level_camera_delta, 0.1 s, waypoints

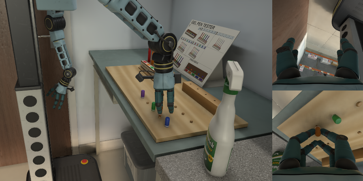R 115 359 688, 14 99 -3, 19 0 98, 9, tips 18 -12 131, 19 13 131, -19 5 130, -19 -6 130. L -499 680 1343, -51 86 -8, 55 25 -79, 112, tips 19 66 131, 19 -66 131, -19 -66 131, -19 66 131. Base. Camera 1323, 2 40 92, 100 -5 0

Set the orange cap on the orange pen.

R500450580500500500491t500507497i500487495m500490495r500510495 L500501500499501499500r500500500 B500500500
